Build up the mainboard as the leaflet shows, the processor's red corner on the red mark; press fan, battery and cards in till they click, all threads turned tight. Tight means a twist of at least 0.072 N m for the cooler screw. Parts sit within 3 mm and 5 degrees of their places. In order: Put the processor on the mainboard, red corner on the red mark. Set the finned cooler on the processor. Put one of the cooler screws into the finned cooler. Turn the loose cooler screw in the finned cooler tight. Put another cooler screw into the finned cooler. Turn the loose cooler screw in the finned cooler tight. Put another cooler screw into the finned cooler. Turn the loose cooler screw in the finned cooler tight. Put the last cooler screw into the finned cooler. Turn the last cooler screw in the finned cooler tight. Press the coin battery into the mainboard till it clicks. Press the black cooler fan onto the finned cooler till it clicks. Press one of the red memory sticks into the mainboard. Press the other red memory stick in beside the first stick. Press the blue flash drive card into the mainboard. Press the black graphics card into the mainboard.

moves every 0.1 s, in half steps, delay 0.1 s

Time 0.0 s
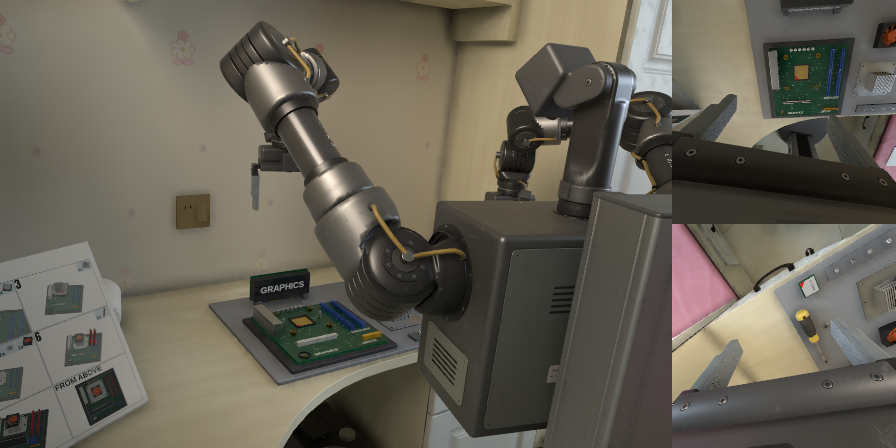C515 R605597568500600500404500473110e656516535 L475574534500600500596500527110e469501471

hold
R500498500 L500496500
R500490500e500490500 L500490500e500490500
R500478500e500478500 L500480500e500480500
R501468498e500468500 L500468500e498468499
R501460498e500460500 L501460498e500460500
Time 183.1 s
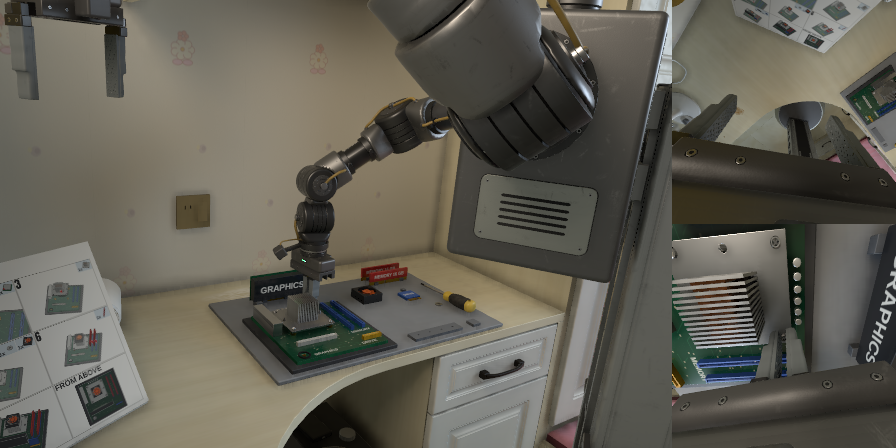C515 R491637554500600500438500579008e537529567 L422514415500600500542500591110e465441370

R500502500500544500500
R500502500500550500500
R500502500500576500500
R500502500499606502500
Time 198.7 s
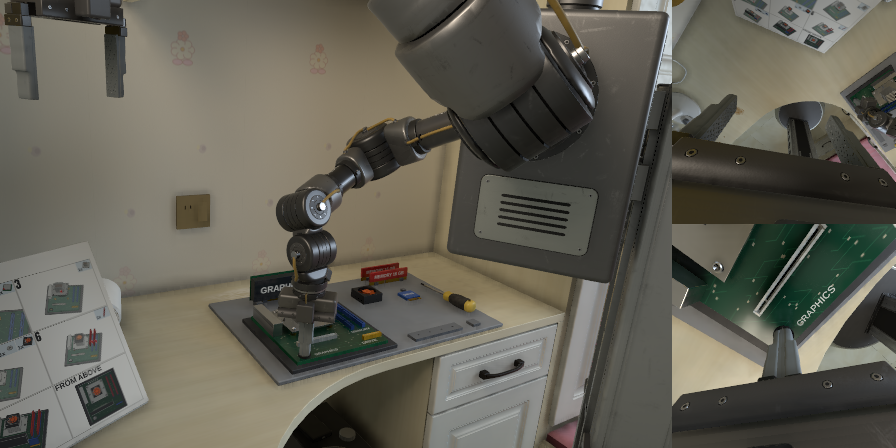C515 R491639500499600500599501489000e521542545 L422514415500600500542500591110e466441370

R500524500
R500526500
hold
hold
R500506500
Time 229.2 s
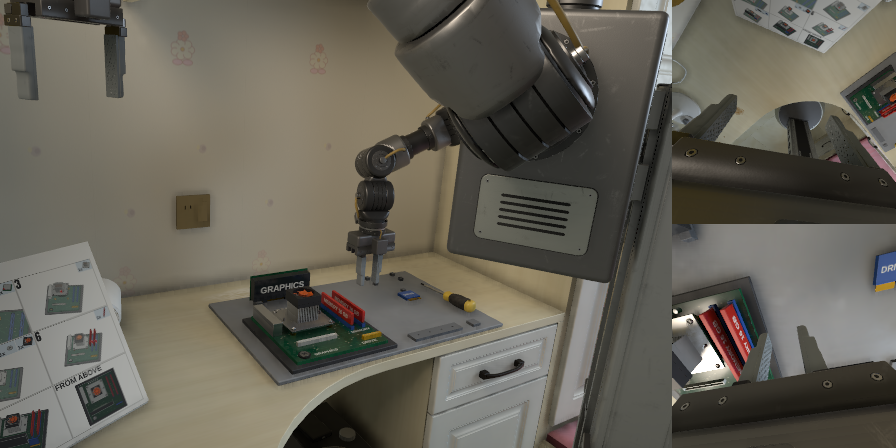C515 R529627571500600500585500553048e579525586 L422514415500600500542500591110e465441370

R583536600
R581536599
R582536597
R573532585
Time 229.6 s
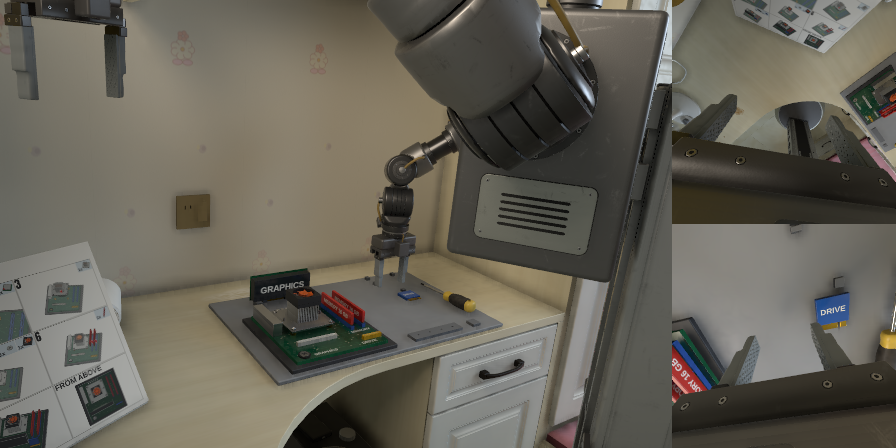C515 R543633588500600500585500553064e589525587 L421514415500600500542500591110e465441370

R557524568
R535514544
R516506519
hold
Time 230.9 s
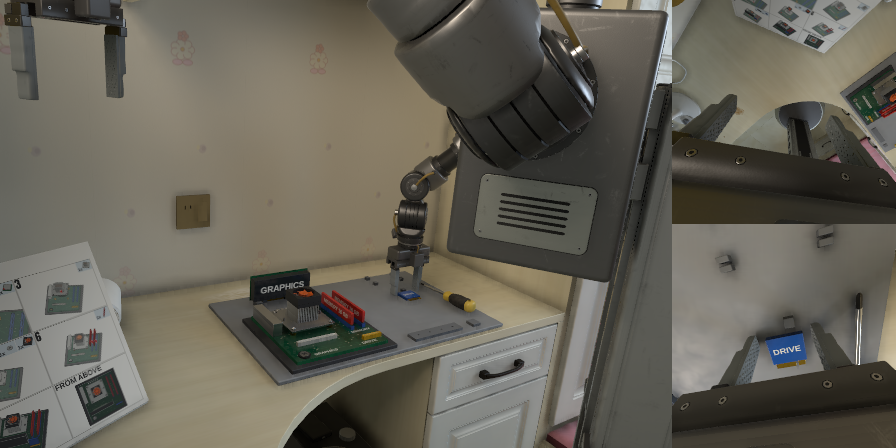C515 R554645600500600500585500553064e593529585 L421514415500600500542500591110e465441370

hold
R500500500500500500479
hold
hold
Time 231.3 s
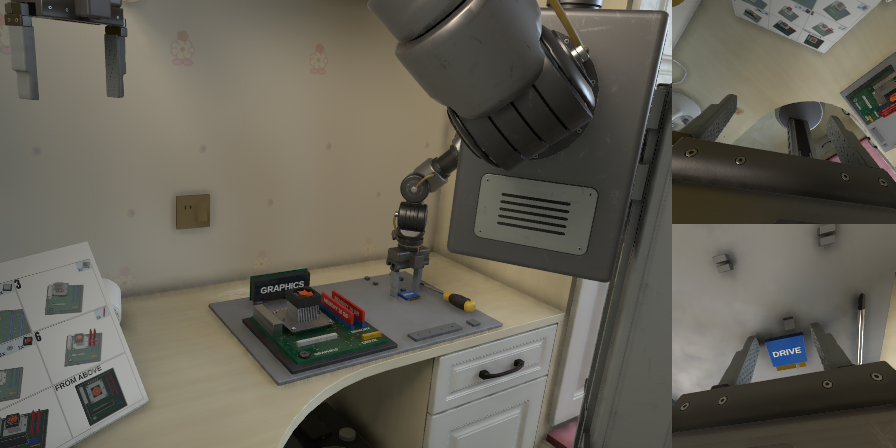C515 R554645600500600500585500553064e593529585 L422514415500600500542500591110e465441370

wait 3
R500500500500500500497
hold
hold
R497480508512500507500
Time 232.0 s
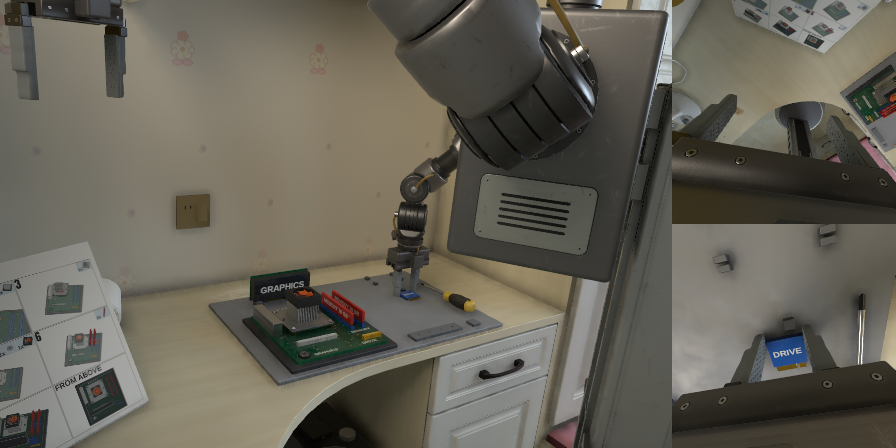C515 R554645600500600500585500553045e593529585 L421514415500600500542500591110e465441370

R491460518526500515500
R486452529539500525500
R482460537547500531500
R480468543552500534500
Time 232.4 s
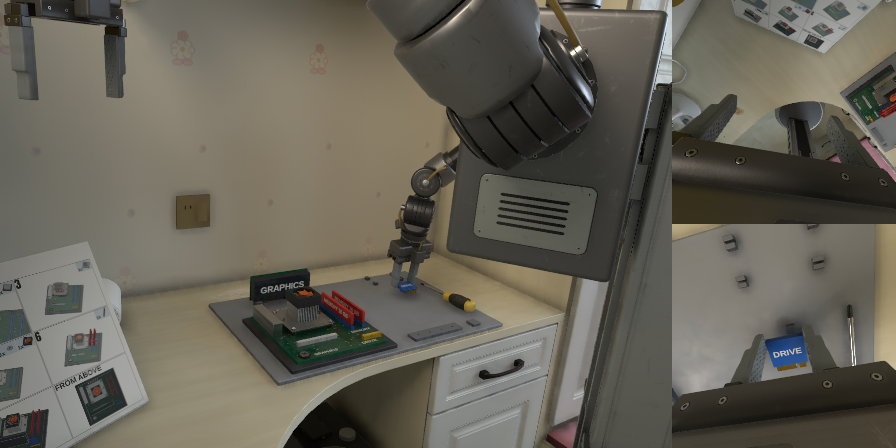C515 R552638604489598518585500553045e600525586 L421514415500600500542500591110e465441370

R479474547553500533500
R479484547548500529500e519510494
R482494544541500526500e501520496
R490500527525500516500
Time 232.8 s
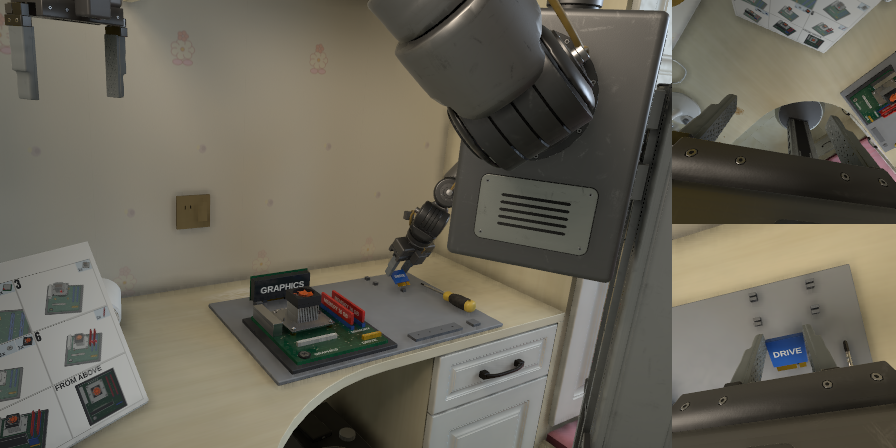C515 R547634614469580551585500553045e608525585 L422514415500600500542500591110e465442370

R497500510
hold
R500500500
hold
hold
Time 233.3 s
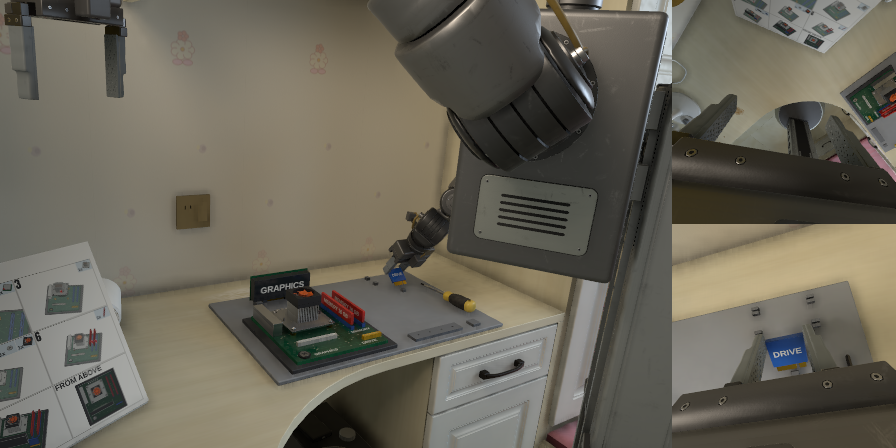C515 R547634615466577555585500553045e608526585 L422514415500600500542500591110e466441370

R502512501
R503522500
R504520495
R505508494
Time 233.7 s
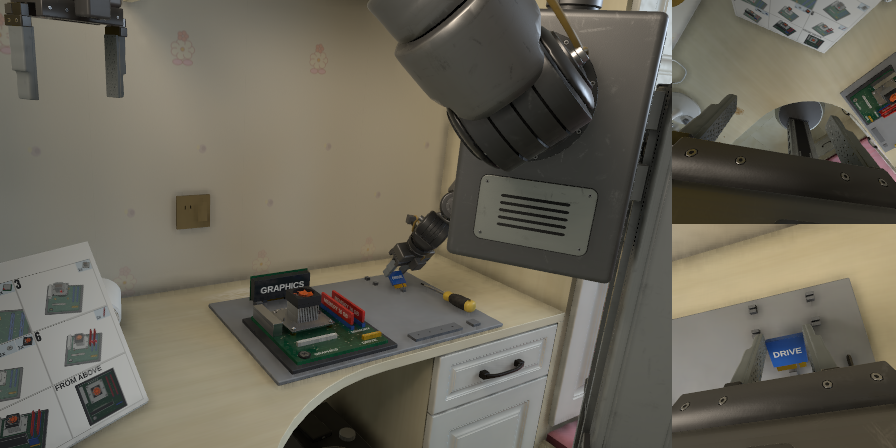C515 R547637615466577555585500553045e607529584 L422514415500600500542500591110e466442370

R506496489
R507490488498500499500
R508490486486500492500
R509490482475498484500
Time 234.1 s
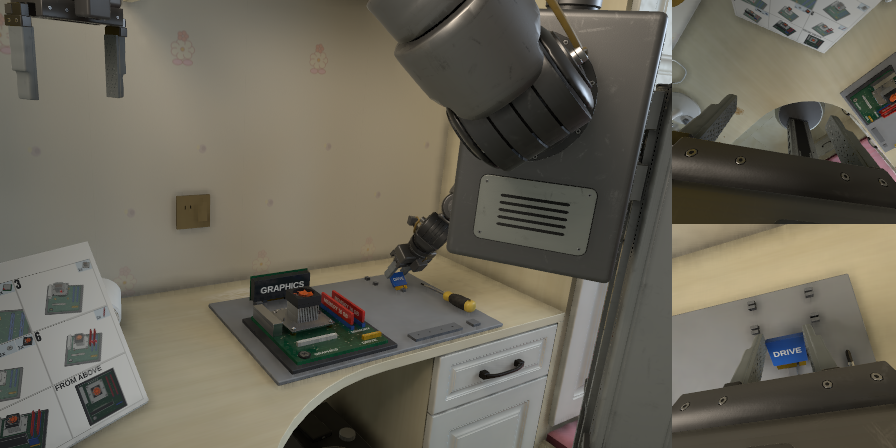C515 R548636613467578553585500553046e608527585 L421514416500600500542500591110e465442370

R511490478466500479500
R513492480462500477506
R512494481462500477500
R512496484464500478500
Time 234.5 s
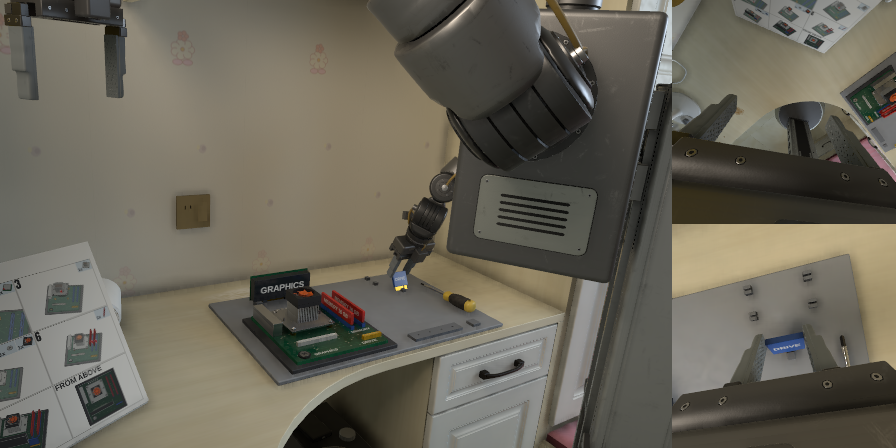C515 R550634611477590536585500553046e608523586 L421514415500600500542500591110e465442370

R512496484464500478500
R512498484462500477500
R510498483464500475500
R509496484467500478500
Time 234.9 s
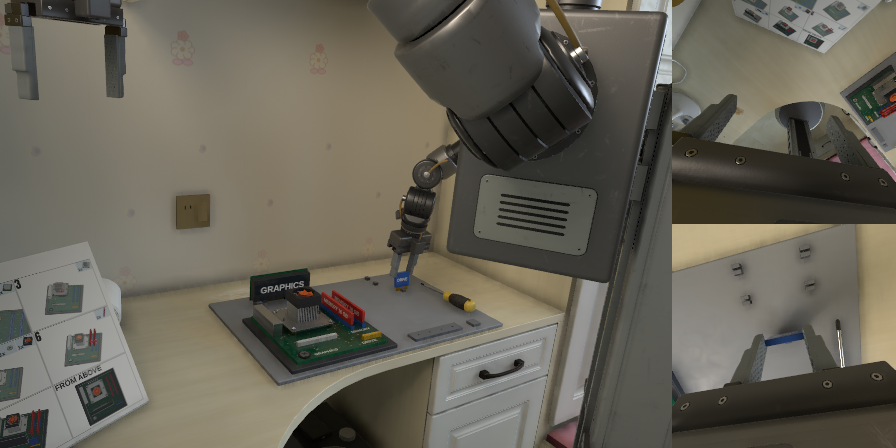C515 R552634607493599510585500553046e600523587 L422514415500600500542500591110e466442370

R506484489476500485500
R502472491
R491464468
R480466437500500500490
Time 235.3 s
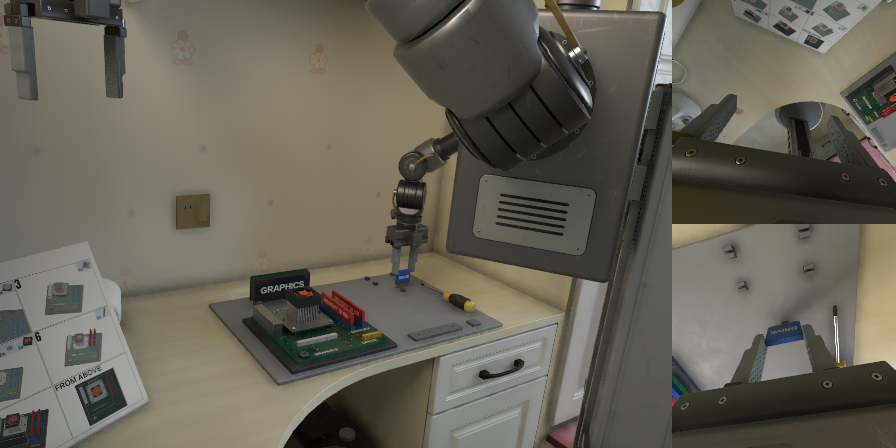C515 R553631606500600500585500553045e596522587 L421514416500600500542500591110e466442370

R466472402
R459482379
R454488365e467506500
R454490362500500500500e448512499
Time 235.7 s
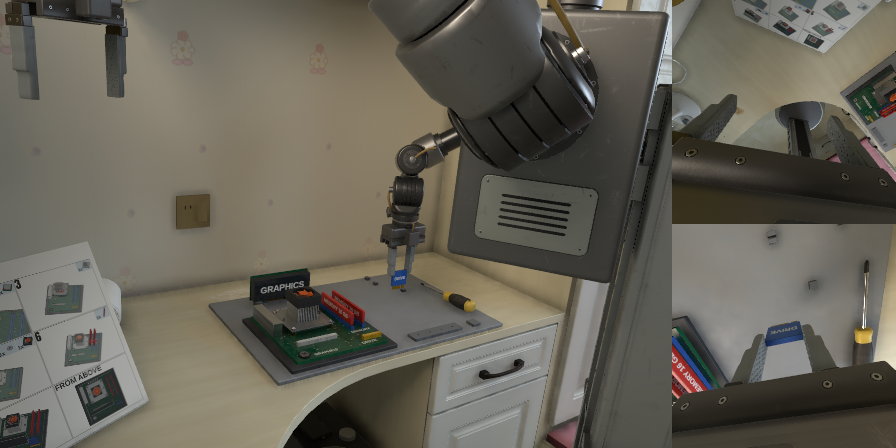C515 R546626586500600500585500553045e597521587 L422514415500600500542500591110e466442370

R454488362
R455490361
R455490363
R454490362
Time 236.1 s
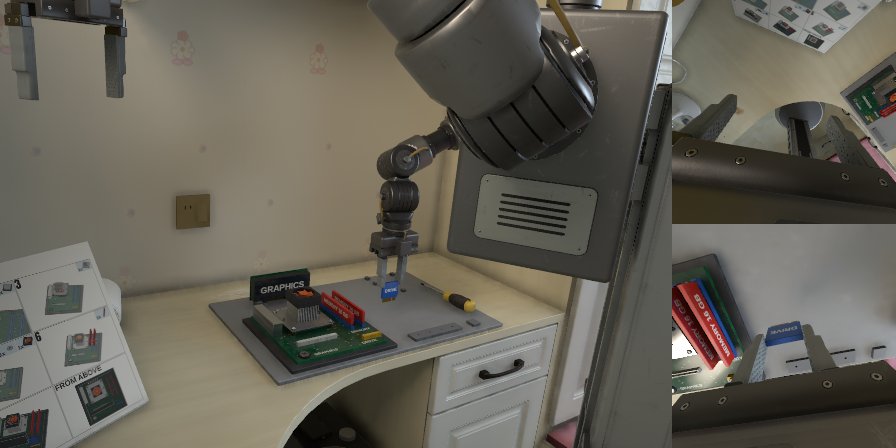C515 R537624559500600501585500553045e585524587 L422514415500600500542500591110e465441370

R454492365e378528468
R454494368e364518458
R465504391e381514455
R474512418
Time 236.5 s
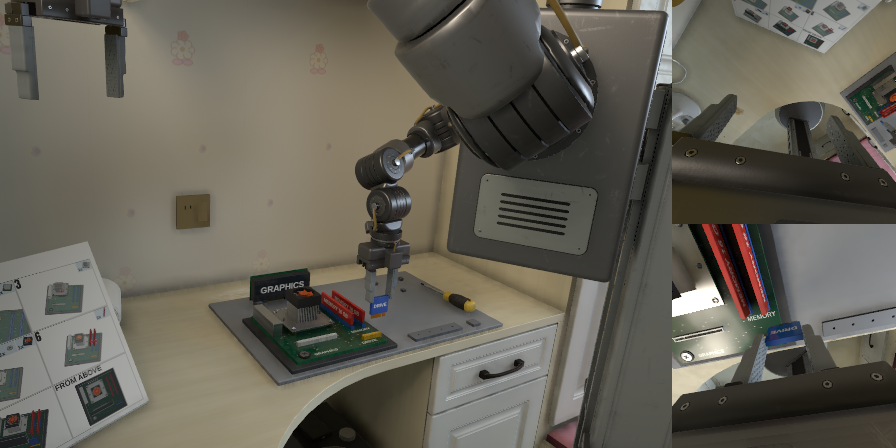C515 R529622533500600501585500553045e563530581 L421514415500600500542500591110e465441370

R487520455
R495518484
R500512500
hold
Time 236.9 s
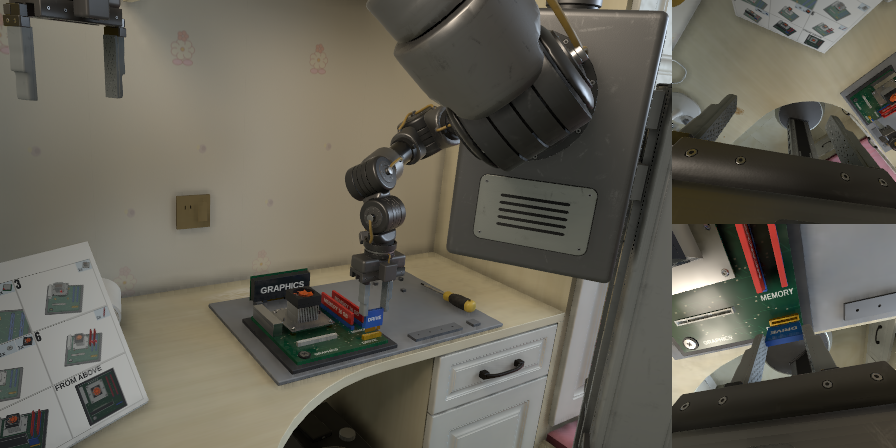C515 R526626525500600500585500553045e551534575 L422514415500600500542500591110e465441370

hold
hold
R500502500
R500506500
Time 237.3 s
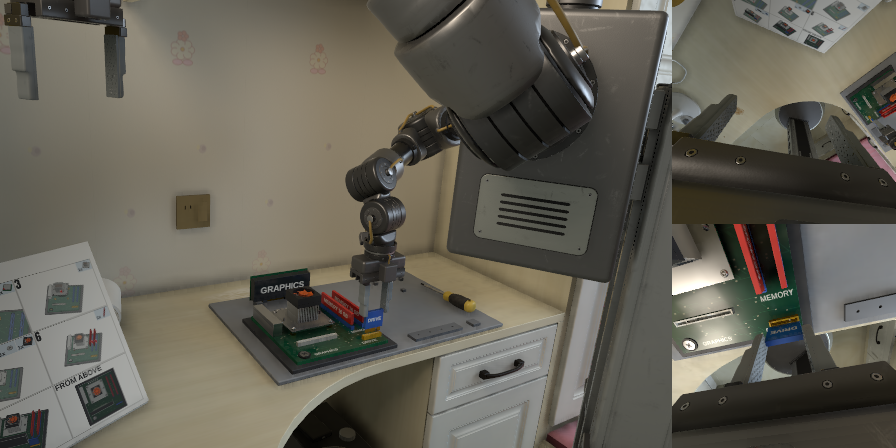C515 R526626525500600500585500553045e552534575 L421514415500600500542500591110e465441370

R500512500
R500516500
R500512500
hold
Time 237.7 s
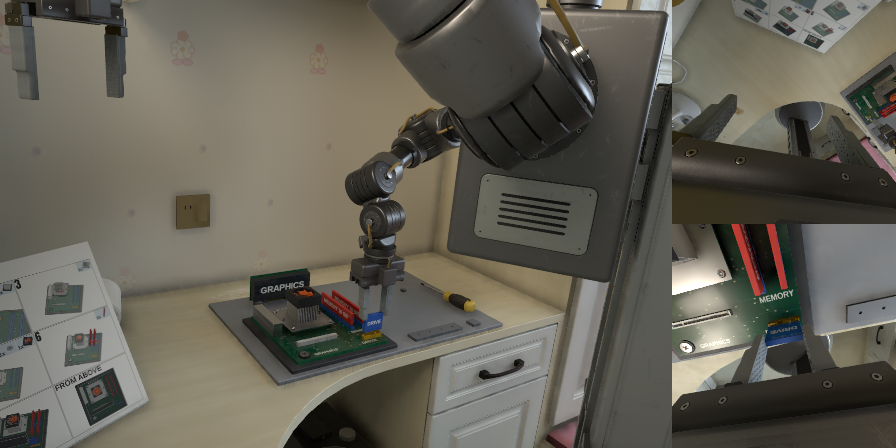C515 R526628525500600500585500553045e552535574 L422514415500600500542500591110e465441370

hold
hold
R499510502
R499518502
R500524500
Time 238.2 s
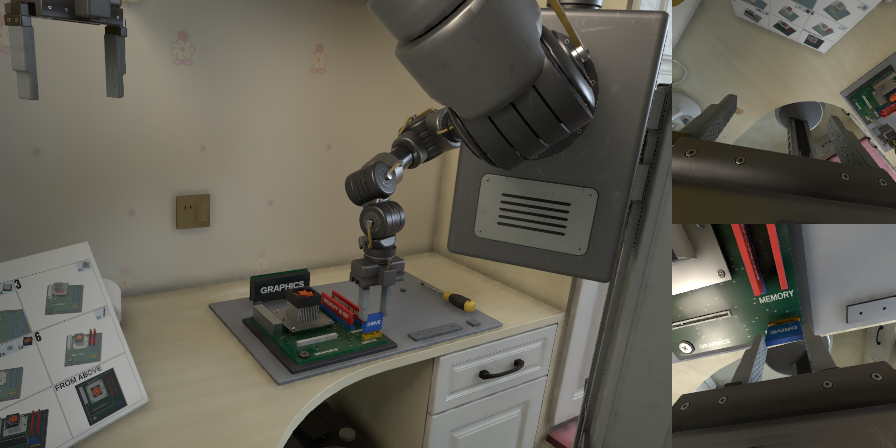C515 R526629525500600500585500553045e552536574 L422514415500600500542500591110e465441370

R500524500502500501500
R500522500
hold
R499516502
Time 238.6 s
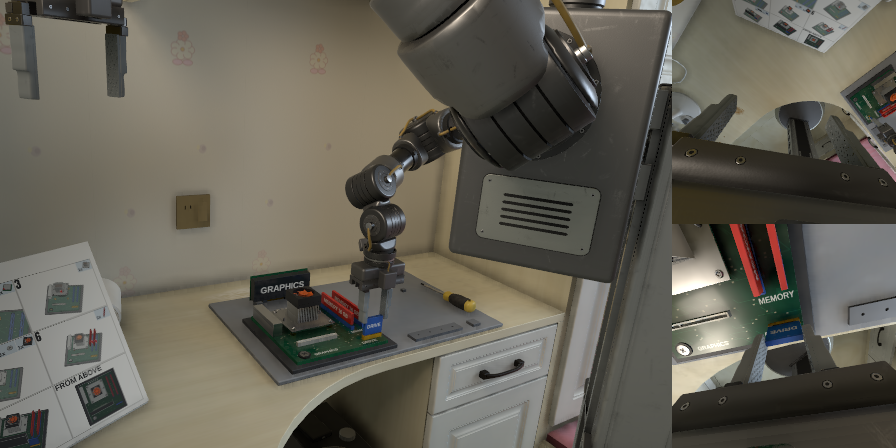C515 R526630525500600501585500553045e552537574 L422514415500600500542500591110e465441370

R499510502
R499504502
R499498502
hold
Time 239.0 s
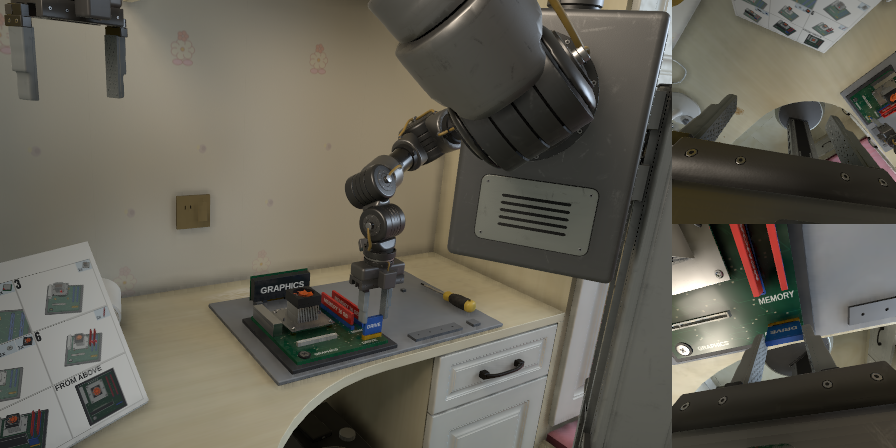C515 R526630525500600500585500553045e552537574 L422514415500600500542500591110e465442370

R500496500
hold
hold
hold
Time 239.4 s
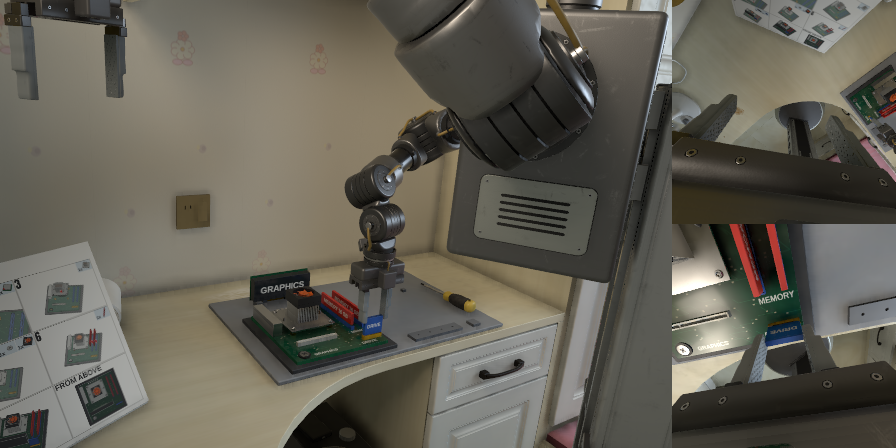C515 R526630525500600500585500553045e552537574 L421514415500600500542500591110e465441370

R500500500
hold
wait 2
R500500500500500500510
R500500500500500500508
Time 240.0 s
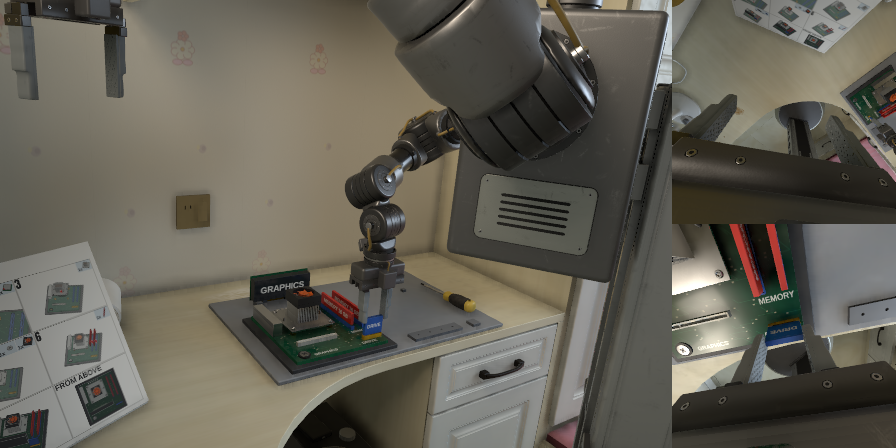C515 R526630525500600501585500553045e552537574 L421514415500600500542500591110e465441370

hold
hold
R500494500
R500482500
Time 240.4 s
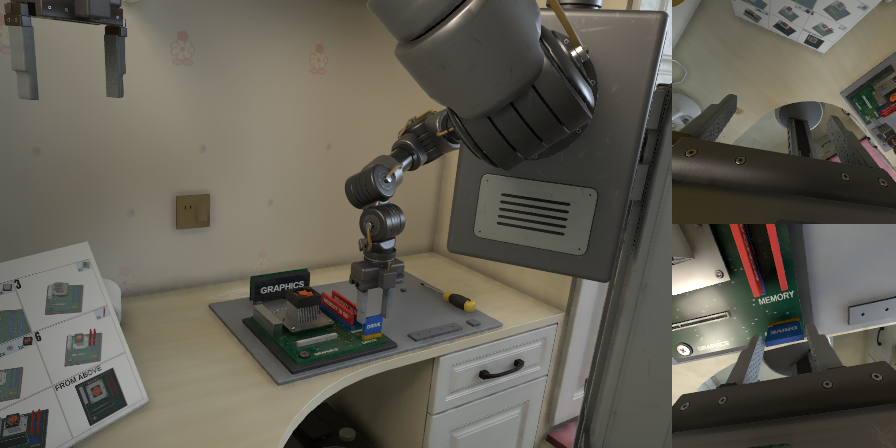C515 R526630525500600501585500553053e552537574 L421514415500600500542500591110e465441370

R494470505500496500500
R478458519500488500500e483450510
R457456537500474500500e483438512
R429464561500452500500e486438512
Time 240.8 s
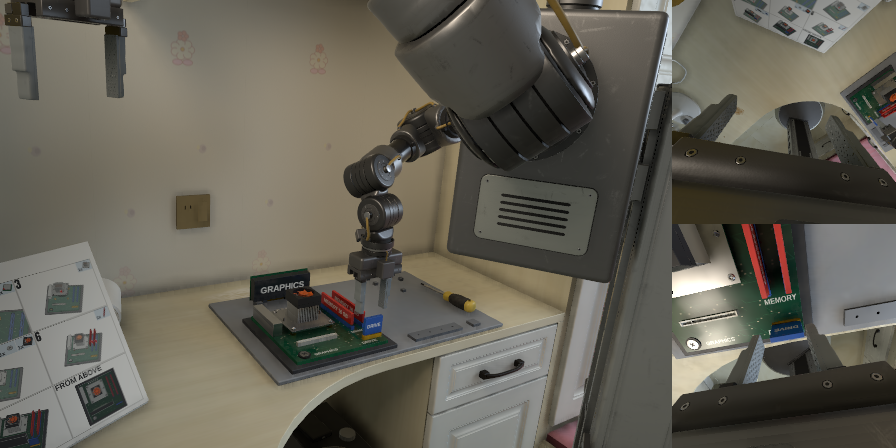C515 R523623527500600501582500557053e551532575 L422514415500600500542500591110e465442370

R410478580498432499489
R401490588498418499500
R400494590500410500500
R401494588500406500500
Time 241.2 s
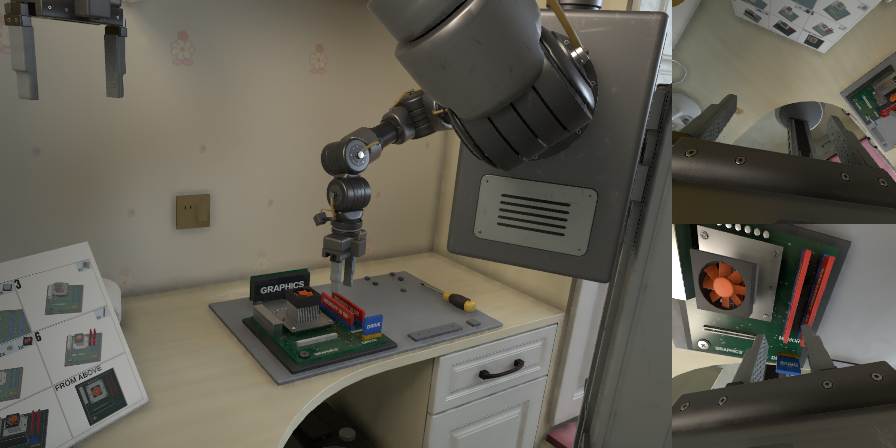C515 R504619544500600500541500591042e546521576 L422514415500600500542500591110e466441370

R399492587502406501500
R401494585502406501500
R399496587502410501500e429480454
R405500586500420500500e422486441
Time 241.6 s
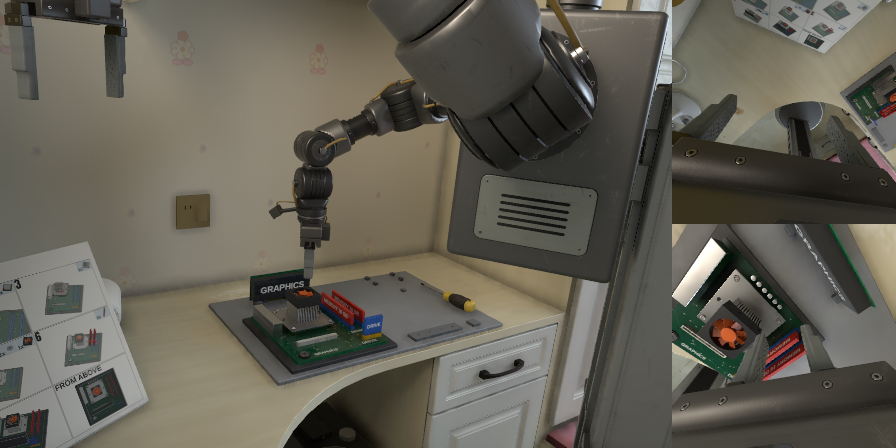C515 R486618559500600500487500599042e539518572 L422514415500600500542500591110e465441370

R414504578500436500500
R434514558502456501500
R457518537502474501500
R481514518502488501500
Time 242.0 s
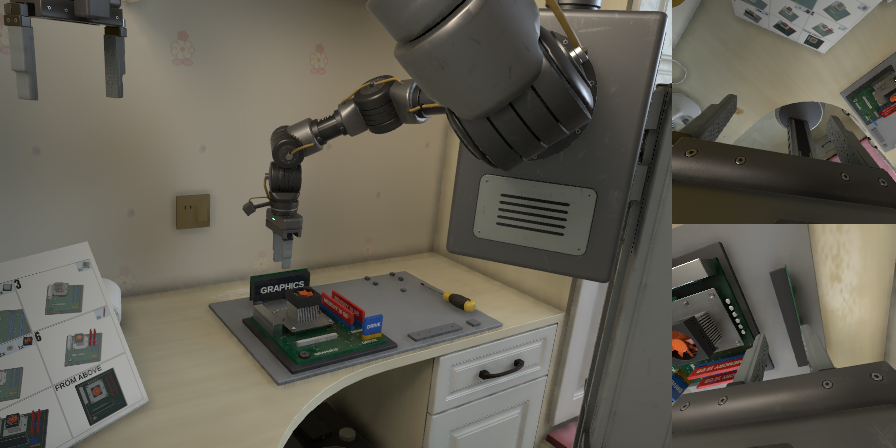C515 R470620573500600500449500586042e522519557 L421514415500600500542500591110e465441370

R495506506
hold
hold
hold
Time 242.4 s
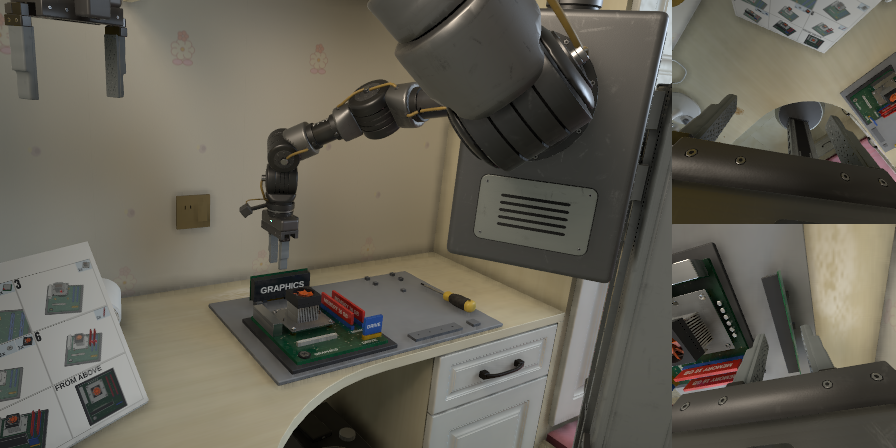C515 R469621574500600500447500585042e521520555 L422514415500600500542500591110e465441370

hold
R501520498
R503538500
R504552498
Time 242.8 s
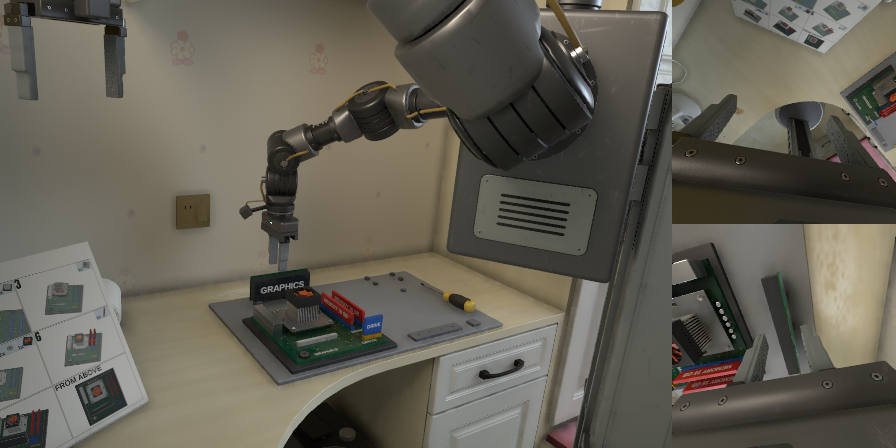C515 R469623574500600500447500585042e521521555 L421514415500600500542500591110e465441370

R502550501
R498542499
R500528500
R498514499
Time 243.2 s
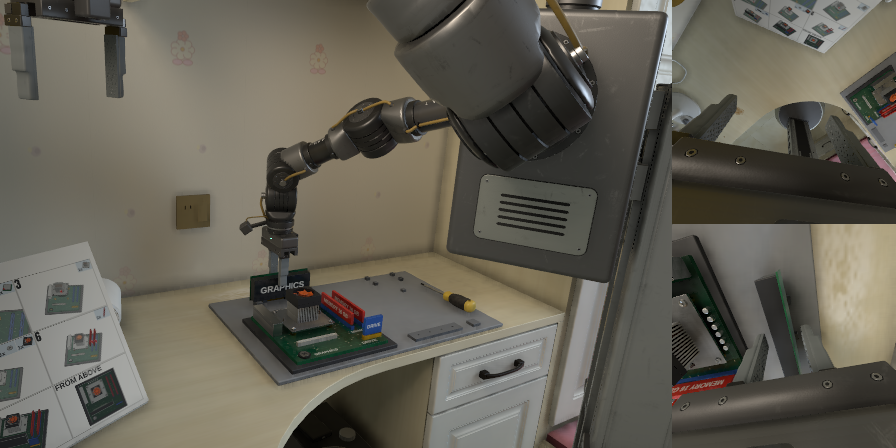C515 R470632574500600500447500585042e519530549 L421514415500600500542500591110e465441370

hold
hold
R502500501500500500460
R500500500500500500460
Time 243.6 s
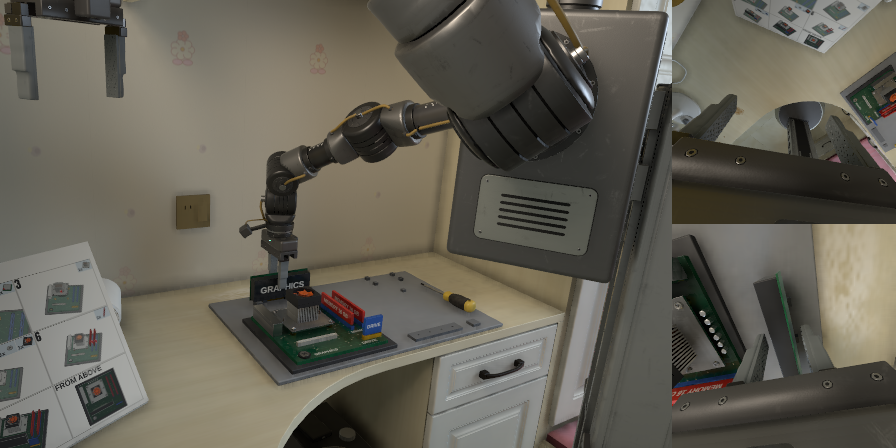C515 R469633574500600500447500585042e518532548 L422514415500600500542500591110e465441370

R500500500500500500460
R501498498500500500473
hold
hold
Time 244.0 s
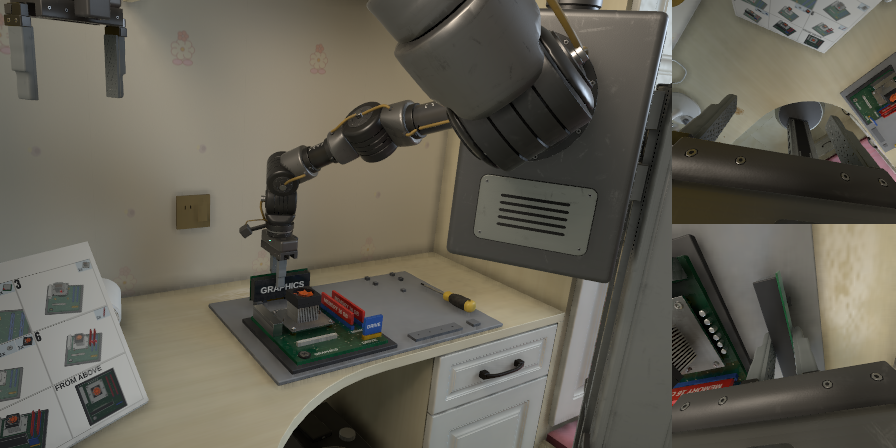C515 R470633574500600500447500585021e518532548 L421514415500600500542500591110e465441370

hold
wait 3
R503498500
hold
hold
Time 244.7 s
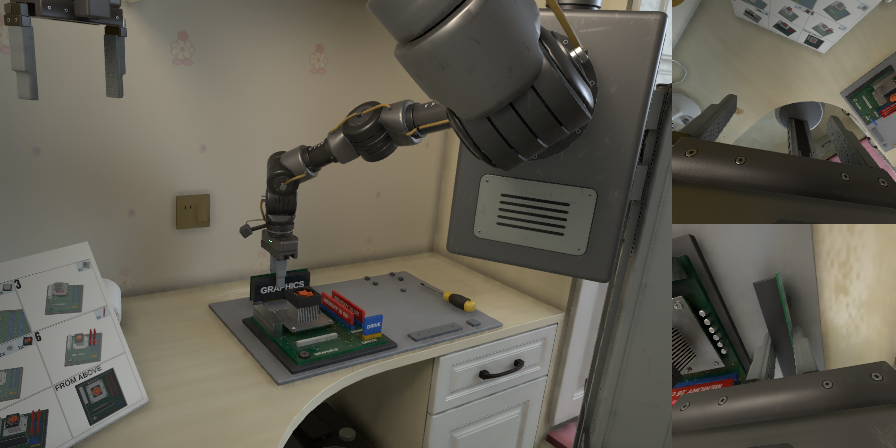C515 R470633574500600500447500585021e519532549 L421514415500600500542500591110e465441370

hold
R501470498
R502440497
R506408489
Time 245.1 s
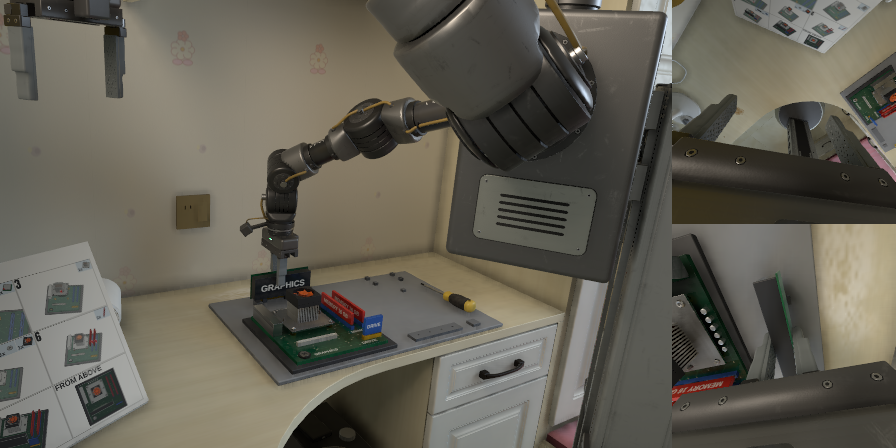C515 R470631574500600500447500585021e519530550 L421514416500600500542500591110e465442370

R514392475
R527398445
R539418412
R551450386
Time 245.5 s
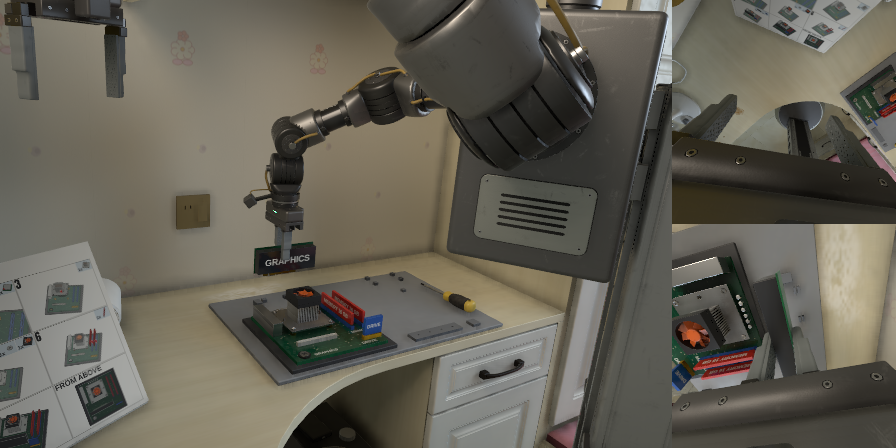C515 R474610565500600501447499585021e528510565 L422514415500600500542500591110e465442370

R556472372
R560490370
R560494367
R560498367
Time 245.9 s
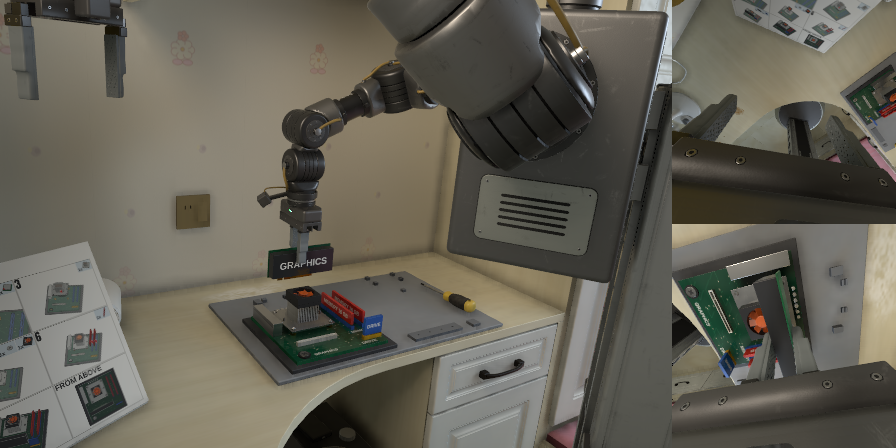C515 R484606543499600501447499585021e532508568 L421514415500600500542500591110e465441370

R559506372
R554536385
R545566404
R529582439e475560466
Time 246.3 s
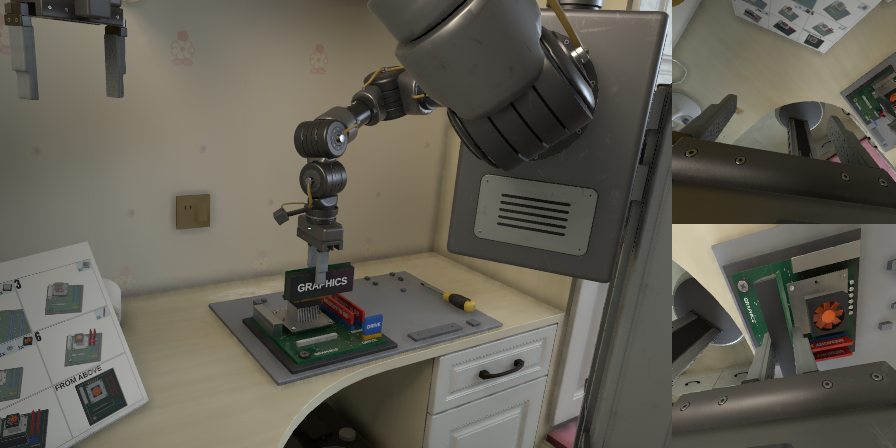C515 R495610520500600500447499585021e528512564 L422514415500600500542500591110e465441370

R513576470
R504554491
R501530498
R502510501
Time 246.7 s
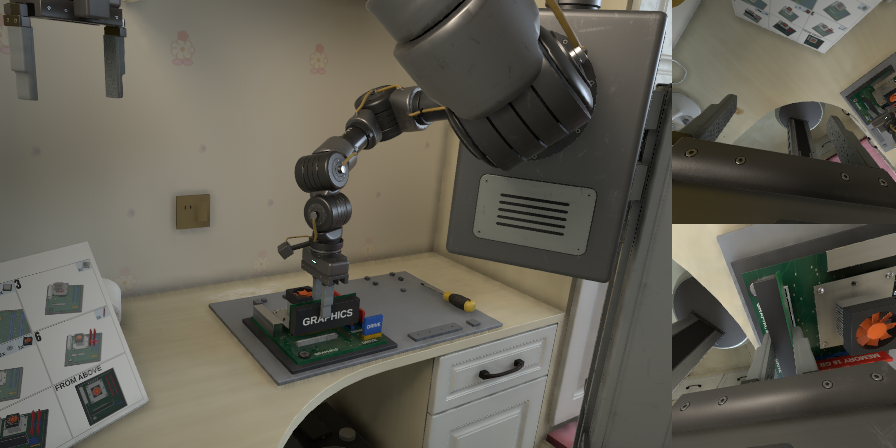C515 R498624514500600500447500585021e524523559 L421514416500600500542500591110e465441370

hold
hold
hold
hold
hold
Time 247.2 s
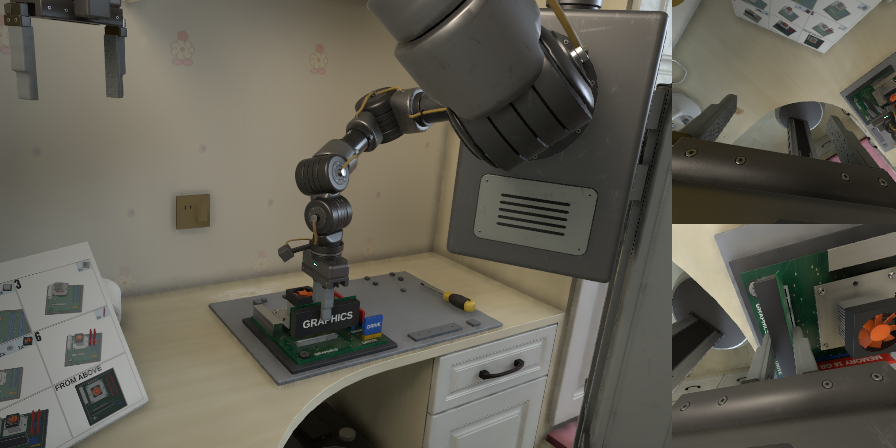C515 R498625514500600500447500585021e524524558 L421514415500600500542500591110e465441370

R497502500
R494506501
R496506499
R498506499
R500510500
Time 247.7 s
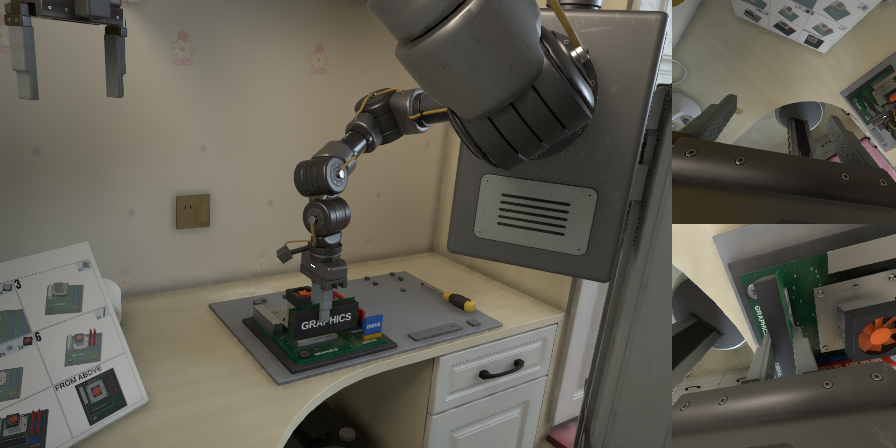C515 R497626514500600500447500585021e524524558 L421514415500600500542500591110e465441370

R502514501
R502510501
hold
hold
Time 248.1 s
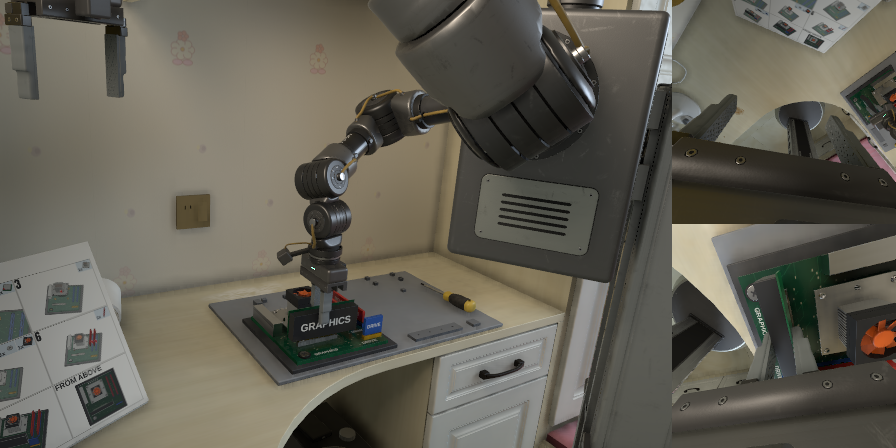C515 R497627514498600500447499585021e525525558 L422514415500600500542500591110e465441370

hold
R502496501
R502486501
R500484500
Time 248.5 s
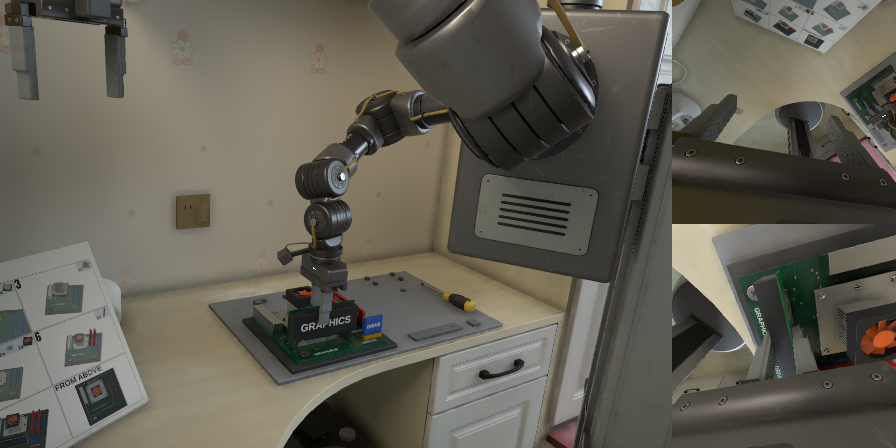C515 R497627514499600500447500585021e525525558 L422514415500600500542500591110e465442370

hold
hold
hold
hold
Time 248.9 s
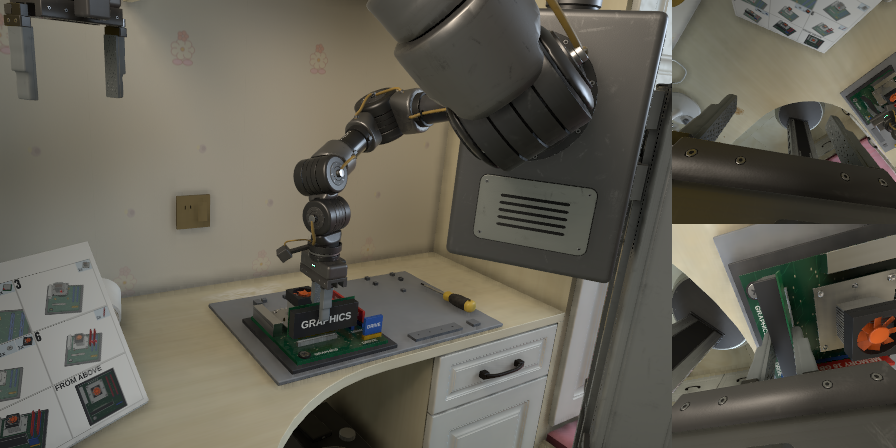C515 R497625514500600500447500585021e524524558 L421514415500600500542500591110e465441370

hold
hold
R502502501
R502506501
R502512501
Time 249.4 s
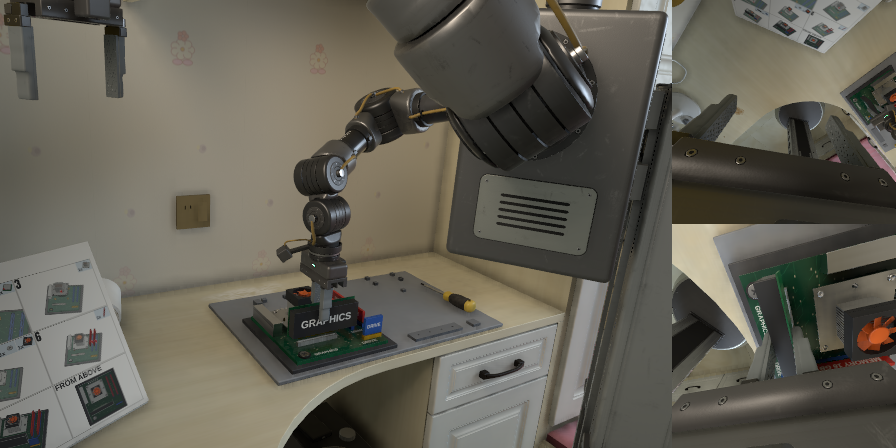C515 R497625514500600500447500585021e524524558 L421514415500600500542500591110e465441370

R500516500
R500512500
hold
hold
